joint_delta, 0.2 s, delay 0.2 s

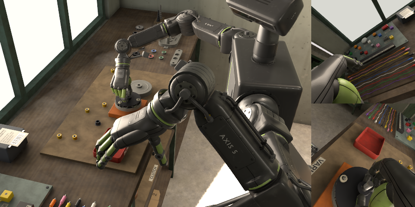R joints 85 52 -106 71 134 -66 -76, 485 -278 75, -16 1 -99, 12 99 -1, 12, tips 17 27 106, 18 66 108, 6 44 69, -10 40 61, -21 40 55. L joints 32 100 17 106 103 -98 19, 327 441 456, 0 0 -100, -100 0 0, 96, tips 15 12 123, 21 -106 124, 4 -106 125, -13 -107 122, -28 -104 102. Torso joints 399. Base. Camera 227 951 976, 9 -80 -59, -99 -12 1

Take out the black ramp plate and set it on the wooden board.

R502503500504499499502488t501509497i502489496m500500495r500501496l500501497 B500500500
